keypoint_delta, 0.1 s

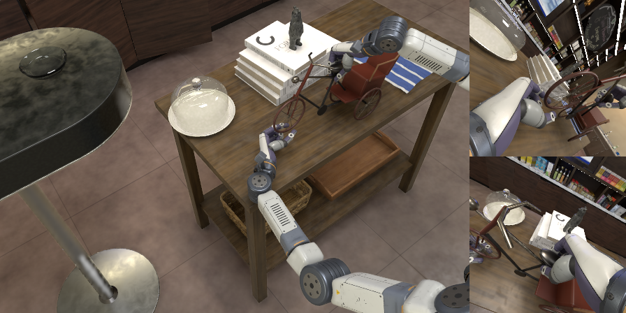R 241 859 1009, -24 97 -8, -57 -7 82, 0, tips 15 35 124, 19 53 125, 5 43 118, -12 48 122, -28 50 110. L 100 976 905, 81 -5 58, 58 -1 -82, 9, tips 15 -30 125, 15 -64 126, 6 -43 74, -10 -40 66, -21 -39 59. Base. Camera 1064, -5 77 64, 100 7 0

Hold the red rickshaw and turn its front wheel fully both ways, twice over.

R501501499498499503498499503t500524490i500486495m500499500r500500500l500500500 L502498501494500508505500494t500494500i501507500m500500500r500500500l501501499
